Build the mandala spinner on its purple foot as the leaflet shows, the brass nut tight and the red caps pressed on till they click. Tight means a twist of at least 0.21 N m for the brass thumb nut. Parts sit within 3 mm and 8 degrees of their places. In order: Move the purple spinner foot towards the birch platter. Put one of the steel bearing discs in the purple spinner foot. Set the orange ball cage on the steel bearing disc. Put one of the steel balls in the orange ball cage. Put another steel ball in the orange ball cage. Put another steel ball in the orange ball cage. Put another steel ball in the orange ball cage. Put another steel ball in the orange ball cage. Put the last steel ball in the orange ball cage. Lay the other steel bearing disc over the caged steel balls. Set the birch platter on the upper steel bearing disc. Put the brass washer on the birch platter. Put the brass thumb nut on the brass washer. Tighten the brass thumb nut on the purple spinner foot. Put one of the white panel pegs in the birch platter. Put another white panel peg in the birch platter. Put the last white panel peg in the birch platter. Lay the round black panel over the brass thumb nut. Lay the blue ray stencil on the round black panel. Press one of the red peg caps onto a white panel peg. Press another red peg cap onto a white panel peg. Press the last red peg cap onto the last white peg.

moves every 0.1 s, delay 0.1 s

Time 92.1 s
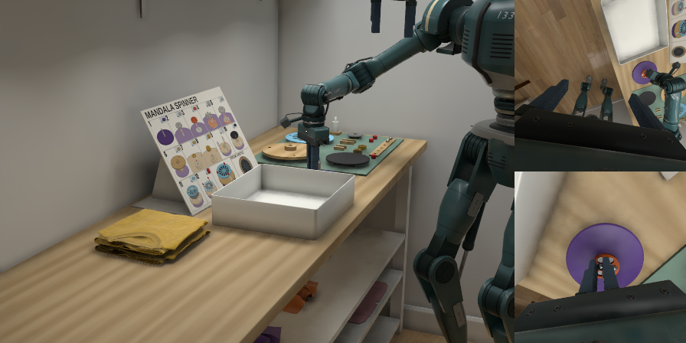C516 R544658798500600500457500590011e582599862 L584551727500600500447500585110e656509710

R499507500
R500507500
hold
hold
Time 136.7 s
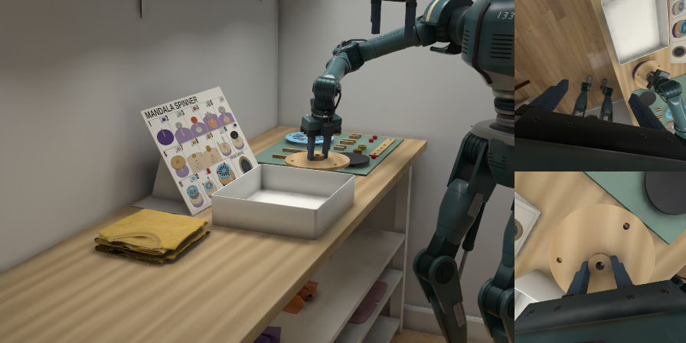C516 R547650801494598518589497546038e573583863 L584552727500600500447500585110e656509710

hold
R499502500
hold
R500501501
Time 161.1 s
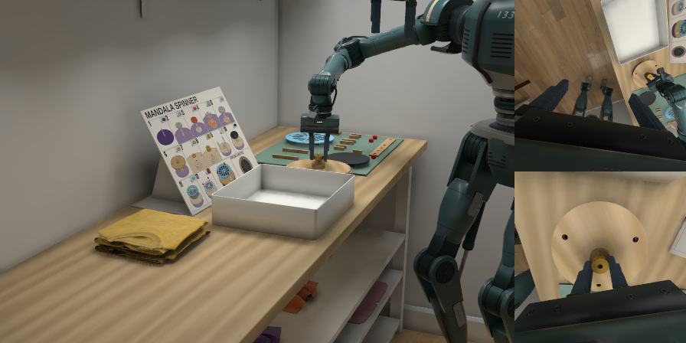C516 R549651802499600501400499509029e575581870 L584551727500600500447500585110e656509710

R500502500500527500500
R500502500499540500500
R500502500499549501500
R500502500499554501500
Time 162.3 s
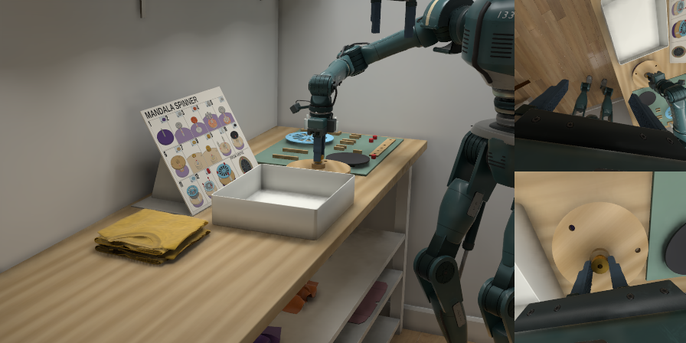C516 R549651801499600500541500591029e577587870 L584551727500600500447500585110e656509710

R500502502500554501500
R500502502500554501500
R500502502500552501500
R500502502500546501500
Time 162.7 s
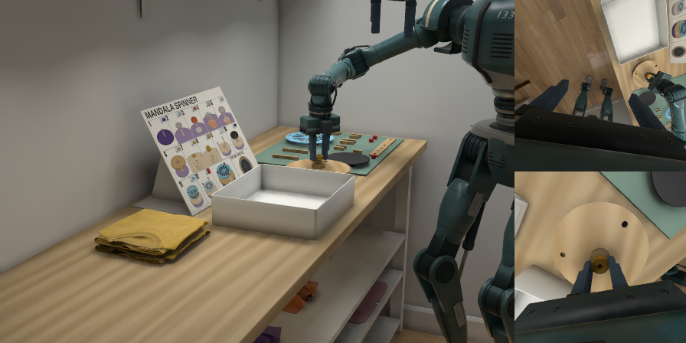C516 R549651801499600501593500536029e579590870 L584551727500600500447500585110e656509710

R500502502500536501500
R501502502500521501500
hold
hold
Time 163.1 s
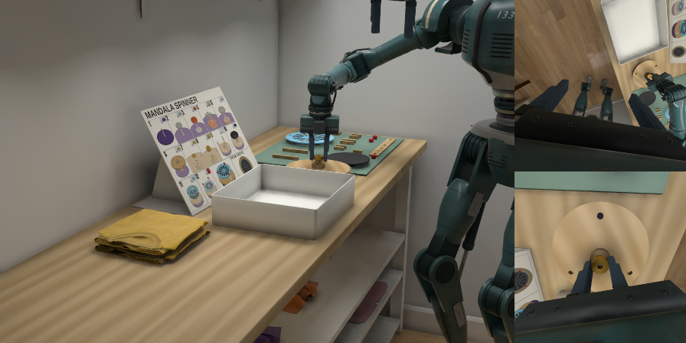C516 R548651801499600500599501486029e580592869 L584551727500600500447500585110e656509710

hold
R501502502501500500511
hold
R500502502
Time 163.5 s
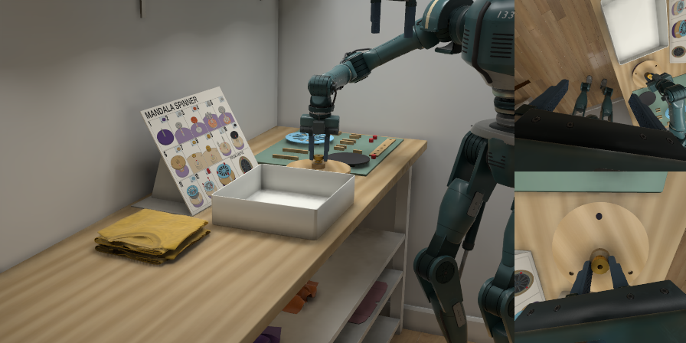C516 R548651801500600501599501485030e580592869 L584551727500600500447500585110e656509710

hold
R500500500500493500500
R500500500500480500500
R500500500500465500500
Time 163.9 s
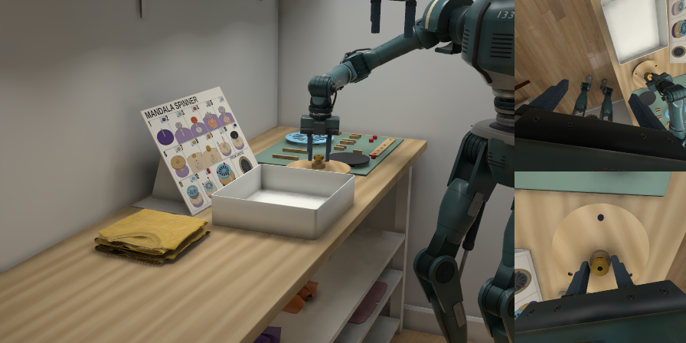C516 R549652802499600501600501492040e580592869 L584551727500600500447500585110e656509710

R500500500500453499500
R500499499500447499500
R499499500500444500500
R500500500500443500500
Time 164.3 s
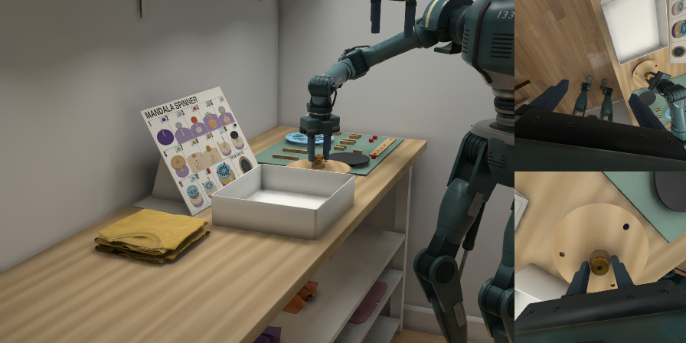C516 R549652802499600501587500549040e579590870 L584551727500600500447500585110e656509710

R500500500501444499500
R500500500501444499500
R500500499500444499500
R500500500500444500500
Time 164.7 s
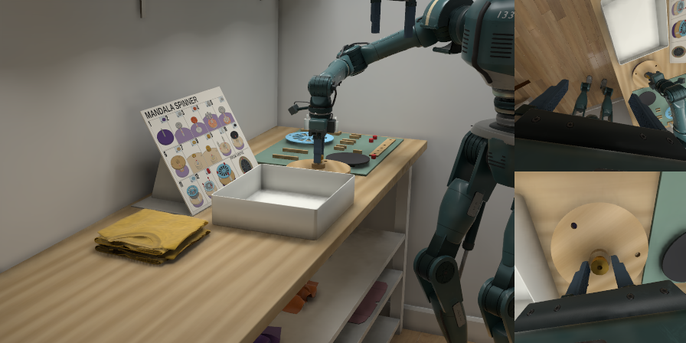C516 R549652802500600500512500599040e577587870 L584551727500600500447500585110e656509710

R500500500500444500500
R500500500501444499500e496491500
R500500500501444499500
R499500500501444499500
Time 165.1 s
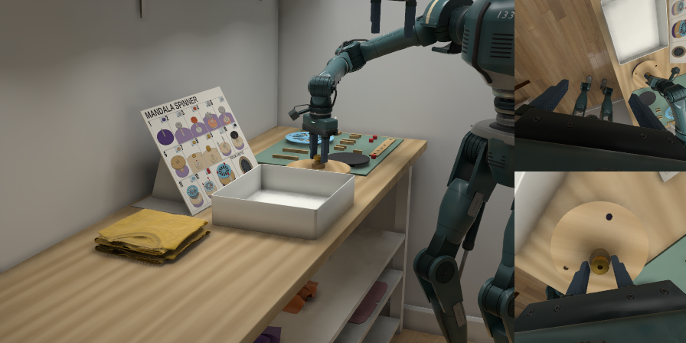C516 R549652802500600501435499576040e576584870 L584551727500600500447500585110e656509710

R500500500500444499500
R500499500500444500500
R500499500500445500500
R500500500501444499500
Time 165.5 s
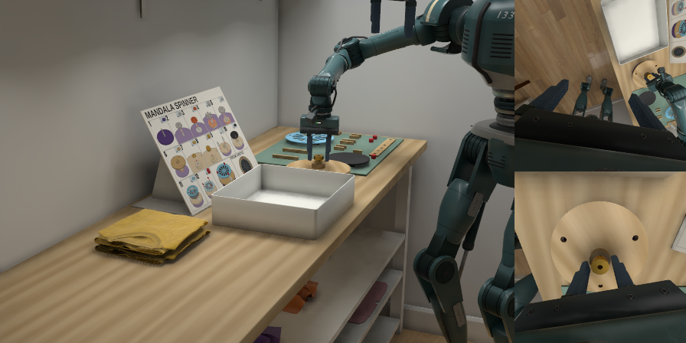C516 R549651802499600501400499504040e575581870 L584551727500600500447500585110e656509710

R500500500501444499500
R500500499500444499500
R500500500500444499500
R500500500501444500500
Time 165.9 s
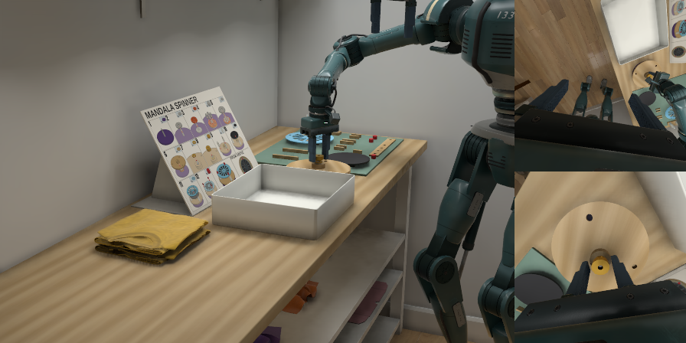C516 R549652802500600501429500429040e574579870 L584551727500600500447500585110e656509710

R500500500501444500500
R500500500501443499500
R500500500501444499500
R500500500500445499500
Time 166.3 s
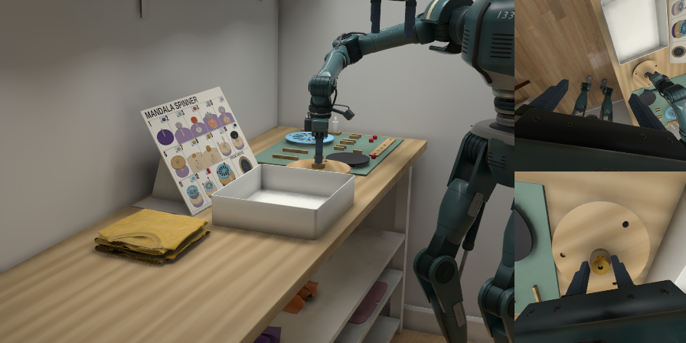C516 R549652802499600501504501400040e574578870 L584551727500600500447500585110e656509710

R500500500500444499500
R499500500501448500500e498493499
R500500500501458500500
R500500500500471499500
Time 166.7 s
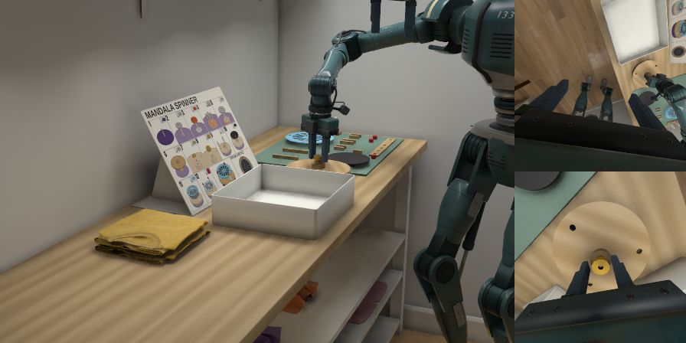C516 R548652802499600501573501431040e573575870 L584551727500600500447500585110e656509710

R500500500500487499500
R500500500500497500500
hold
R500500500
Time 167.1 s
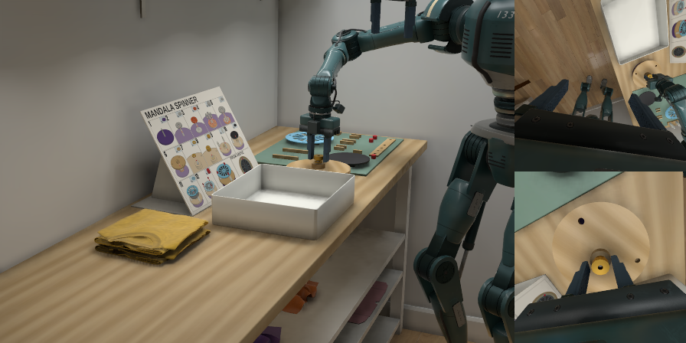C516 R549652802500600501584501446040e573575869 L584551727500600500447500585110e656509710

R500500500500500500460
hold
R500500500
hold
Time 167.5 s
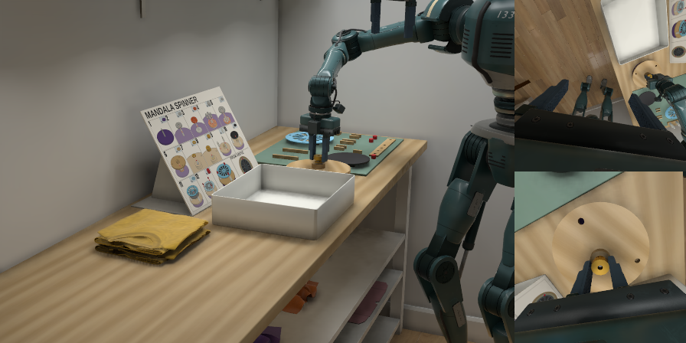C516 R549652802500600501584501446029e573575869 L584551727500600500447500585110e656509710

hold
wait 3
R500500500500508500500
R500500500500521501500
R500500500500535501500
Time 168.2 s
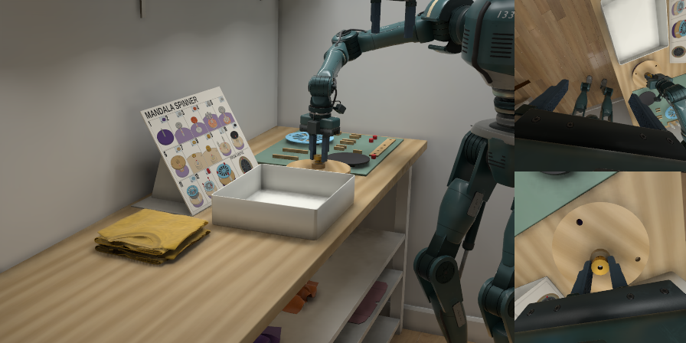C516 R549652802500600501579501439028e573575869 L584551727500600500447500585110e656509710

R500500500500547500500
R500500500500553500500
R500500500500556501500
R500500500499557501500
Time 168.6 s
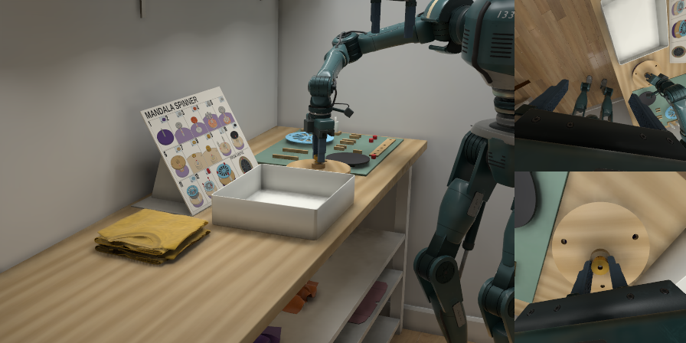C516 R549652802500600501522501403028e573576869 L584551727500600500447500585110e656509710

R500500500499556501500
R500500501499556501500
R500500501499556501500
R500500501499556501500
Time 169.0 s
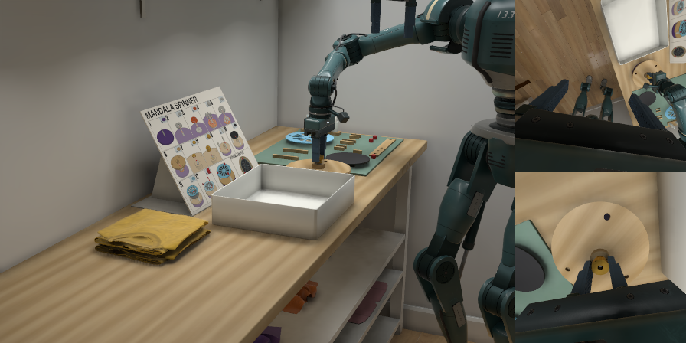C516 R549652801500600501444501417028e574579870 L584551727500600500447500585110e656509710

R500500501500557501500
R500500501500556501500e501502501
R500500501499556501500
R500500501499556501500
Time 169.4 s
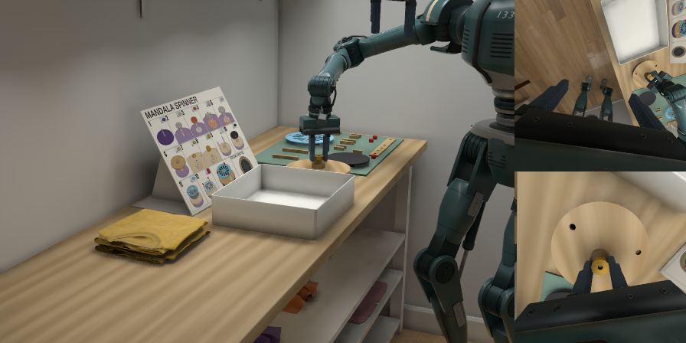C516 R549652801500600501401500486028e575580870 L584551727500600500447500585110e656509710

R500500501500556501500
R500500501500556501500
R500501501500556501500
R500501501500557501500
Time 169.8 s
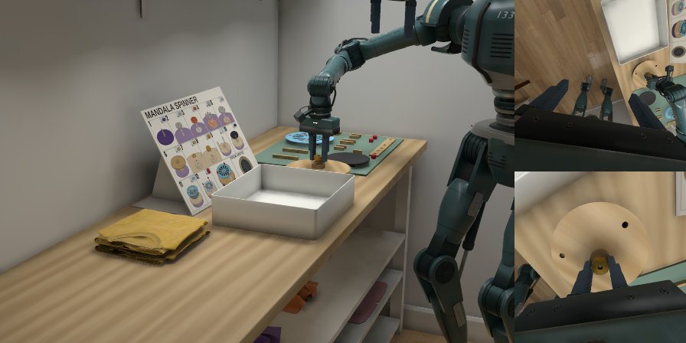C516 R549652801500600500422500563028e576583870 L584551727500600500447500585110e656509710

R500501501500557501500
R500501501500556501500
R500501501500556501500
R500501501500556501500
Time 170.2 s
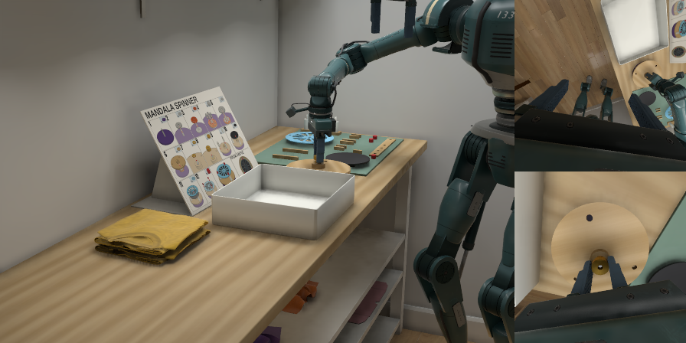C516 R549652801500600500494500600028e577585870 L584551727500600500447500585110e656509710

R500501501500556501500e502504500
R501501501500556501500
R501501501499557500500
R501501501499557501500
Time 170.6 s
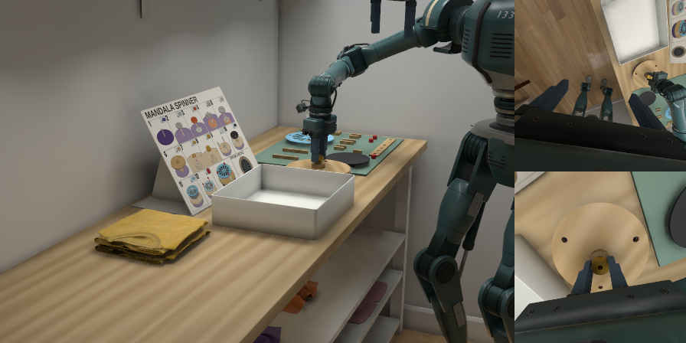C516 R548652801499600501569500572028e578587870 L584551727500600500447500585110e656509710

R501501501500556501500
R501501501500551501500
R501501501500543501500
R501501501500529501500
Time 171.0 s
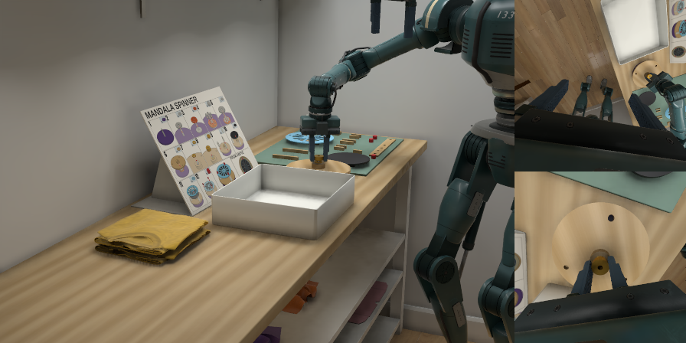C516 R548652801499600501600501503028e579591870 L584551727500600500447500585110e656509710

R501501501500514500500
hold
hold
R501501501500499500512
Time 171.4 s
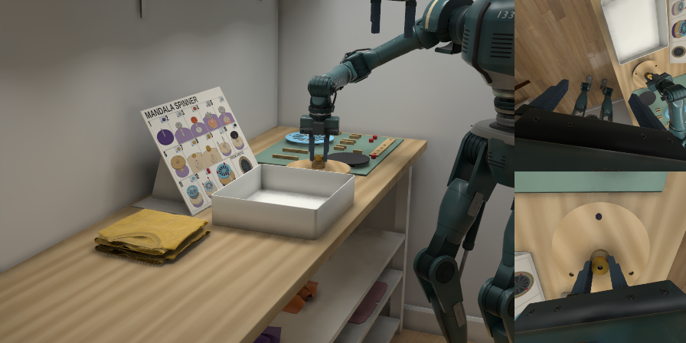C516 R548652801499600501599501484028e580592869 L584551727500600500447500585110e656509710

hold
hold
hold
R499499500500497500500
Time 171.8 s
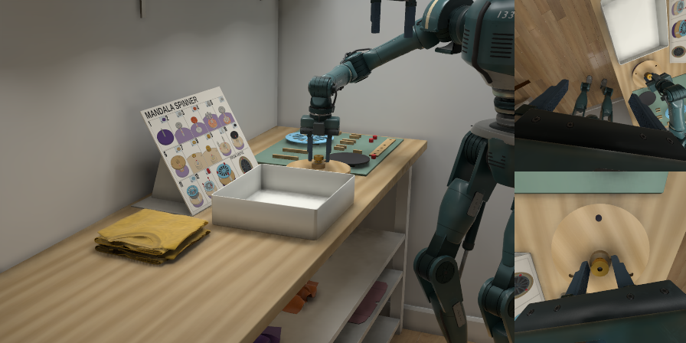C516 R549652802500600501599501484040e580592870 L584551727500600500447500585110e656509710

R499499500500486500500
R500500500500473500500
R500500499500459500500
R500500499500449499500
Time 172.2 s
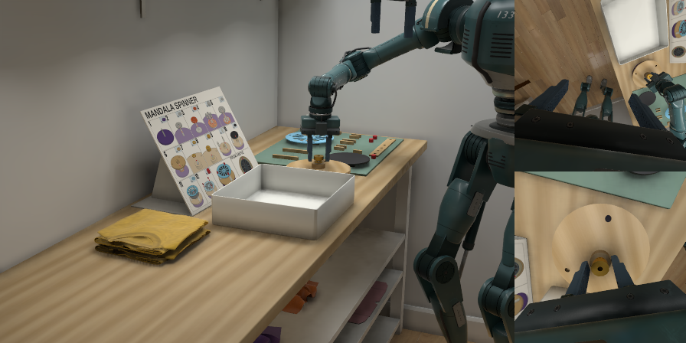C516 R549652802499600501599501512040e580591870 L584551727500600500447500585110e656509710

R500500500501445499500
R500500500501444500500
R500500500500443500500
R500500500500444499500
